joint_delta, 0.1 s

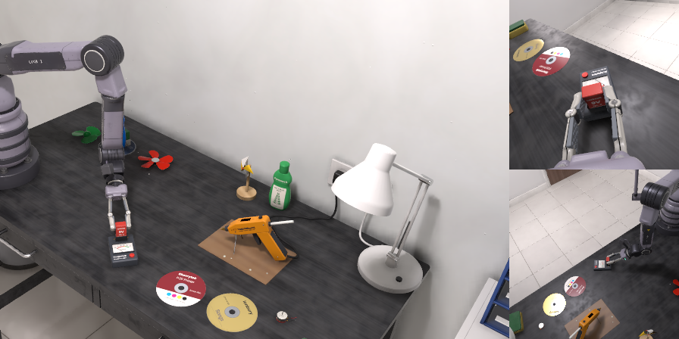R joints 28 69 114 -127 63 3, 343 -340 65, 12 -87 -49, -99 -13 0, 25. Camera 380 -1561 1060, 20 81 -55, 98 -17 10

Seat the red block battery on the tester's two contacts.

R501498501499494499518
